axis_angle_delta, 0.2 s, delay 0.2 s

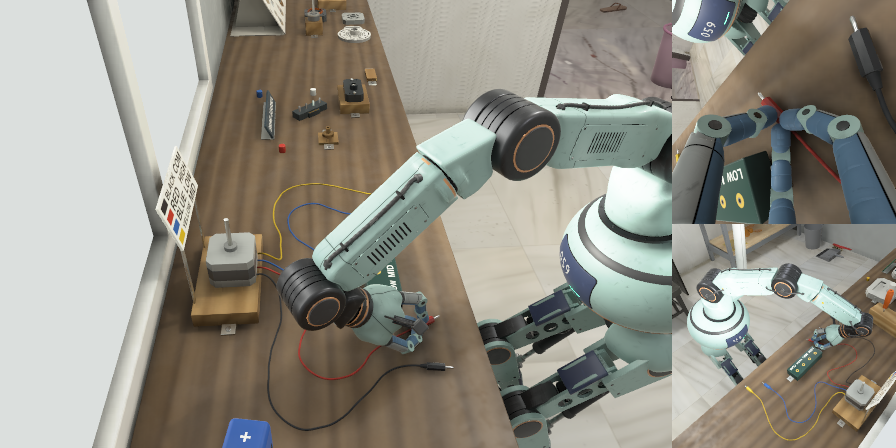R 412 184 12, -69 -28 -67, 62 25 -74, 4, tips 0 -16 147, 7 0 142, -7 1 142. Base. Camera 595 759 723, -7 -77 -64, -100 9 0

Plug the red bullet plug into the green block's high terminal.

position: 0.1 -0.3 3.0; rotation: -0.09 -1.00 0.00 2.2; gripper: 0.2; thumb: 0.0 0.1 0.0; index: -1.3 -0.1 -0.8; middle: 1.3 -0.1 -0.8
base: 0.0 0.0 0.0
